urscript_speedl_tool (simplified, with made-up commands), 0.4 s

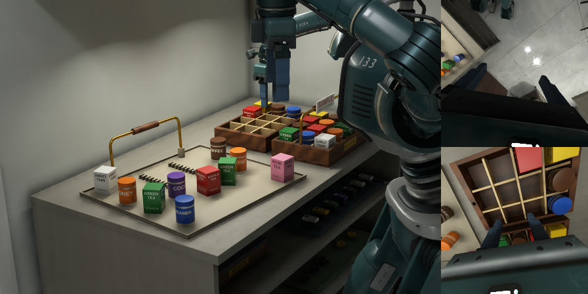R 131 646 2155, 0 100 0, 60 0 80, 53. L 88 339 1229, 0 100 0, 7 0 -100, 110. Base. Camera 776, -1 35 94, 100 3 0

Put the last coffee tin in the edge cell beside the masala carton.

right: speedl(in_tool([0.025, -0.225, 0.000, -0.01, 0.00, 0.05]), a=5)
right: rq_move(132)
left: speedl(in_tool([0.000, 0.000, 0.000, 0.00, 0.00, 0.00]), a=5)
left: rq_move(0)
set_base([0.000, 0.000, 0.000])
